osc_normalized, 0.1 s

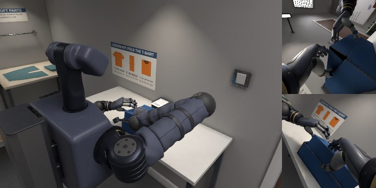R 454 90 940, 43 30 -85, 70 49 52, 68, tips 14 6 124, 21 90 125, 4 88 125, -13 88 122, -28 90 109. L 511 192 937, 64 -65 -42, -1 54 -84, 61, tips 9 -13 121, 21 -89 125, 4 -89 125, -13 -89 122, -27 -89 109. Base. Camera -213 -516 1549, 67 59 -44, 67 -75 1

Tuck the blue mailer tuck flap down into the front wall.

[-0.022, -0.015, -0.019, -0.022, 0.032, 0.000, -0.61, 0.000, -0.011, 0.000, 0.000, 0.014, -0.001, 0.000, 0.016, 0.000, 0.000, 0.011, 0.000, 0.000, 0.012, -0.003, 0.000, 0.000, 0.000, 0.000, 0.000, 0.000, -0.67, 0.000, 0.000, 0.000, 0.000, 0.000, 0.000, 0.000, 0.000, 0.000, 0.000, 0.000, 0.000, 0.000, 0.000, 0.000, 0.000, 0.000, 0.000]
